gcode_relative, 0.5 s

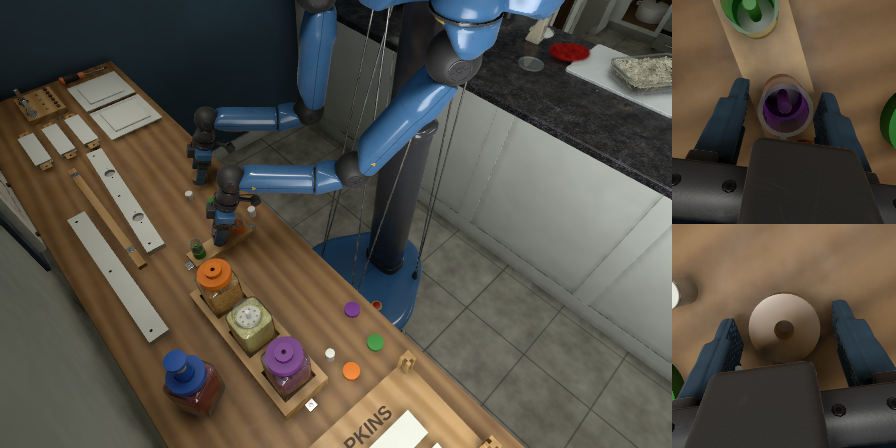R 449 -431 889, 32 -13 -94, -39 -92 0, 74. L 547 -138 923, 30 -16 -94, -47 -88 0, 54. Base. Camera 804 640 1913, -43 -45 -78, -74 68 1

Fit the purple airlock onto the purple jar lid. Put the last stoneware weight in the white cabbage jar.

T1 G91 G1 X0.1 Y-0.1 Z0.7 A0.0 B0.0 C0.0 S47.8
T2 G91 G1 X-0.7 Y0.7 Z0.3 A0.0 B0.0 C0.0 S23.3
